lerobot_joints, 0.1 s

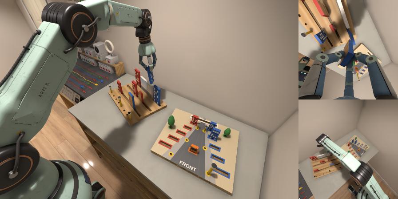R joints -8 42 56 -9 74 80, 638 54 294, 5 -14 -99, 34 -93 14, 9, tips 0 -17 146, 6 8 142, -7 8 142. Torso joints 302. Base. Camera 98 -377 683, 57 47 -67, 62 -79 -3
{"j1.pos": -8.0, "j2.pos": 42.1, "j3.pos": 56.5, "j4.pos": -9.3, "j5.pos": 73.9, "j6.pos": 80.4, "grip.pos": 6, "thumb_x.pos": 0.0, "thumb_y.pos": -17.3, "thumb_z.pos": 146.0, "index_x.pos": 6.3, "index_y.pos": 7.6, "index_z.pos": 142.0, "middle_x.pos": -6.7, "middle_y.pos": 7.6, "middle_z.pos": 142.0, "t1.pos": 301.8, "forward.pos": 0.0, "left.pos": 0.0, "turn_left.pos": 0.0}

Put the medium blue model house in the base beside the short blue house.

{"j1.pos": -2.1, "j2.pos": 41.1, "j3.pos": 60.3, "j4.pos": -7.8, "j5.pos": 72.4, "j6.pos": 88.1, "grip.pos": 0, "thumb_x.pos": 0.0, "thumb_y.pos": -5.3, "thumb_z.pos": 140.2, "index_x.pos": 1.6, "index_y.pos": 0.8, "index_z.pos": 138.6, "middle_x.pos": -1.7, "middle_y.pos": 0.6, "middle_z.pos": 139.0, "t1.pos": 301.8, "forward.pos": 0.0, "left.pos": -0.1, "turn_left.pos": 0.0}
